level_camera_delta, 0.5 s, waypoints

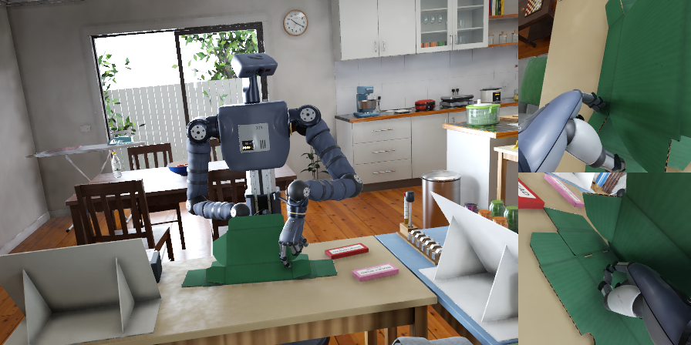R -38 663 1452, 10 98 -18, 44 -20 -87, 0, tips 33 78 94, 29 110 121, 5 41 64, -10 37 59, -22 38 55. L 74 595 1371, 29 92 25, 69 -39 61, 90, tips 16 5 124, 22 -102 125, 6 -98 125, -10 -40 66, -22 -39 60. Base. Camera 659, -2 21 98, 100 9 0

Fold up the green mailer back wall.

R497513502505500504500t500500500i499483505m500500501r500500500l500499501 L512513490497539507485t500500500i503514502m500500500r500500500l500500500 B500500500
